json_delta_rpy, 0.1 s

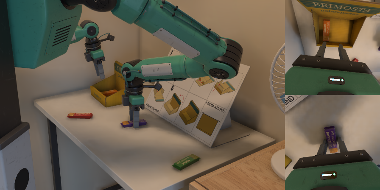R 397 -234 12, 0 0 -100, -84 -54 0, 37. L 619 -12 116, 12 -16 -98, -78 -63 0, 43. Base. Camera -785 -590 594, 90 25 -36, 27 -96 1

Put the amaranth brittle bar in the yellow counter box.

{"right": {"rotation": {"roll": 0.0, "pitch": 0.2, "yaw": 0.0}, "grip": 0.32}, "left": {"position": {"x": -24.1, "y": 1.0, "z": -4.2}, "rotation": {"roll": -0.4, "pitch": -0.1, "yaw": -2.9}, "grip": 0.40}}
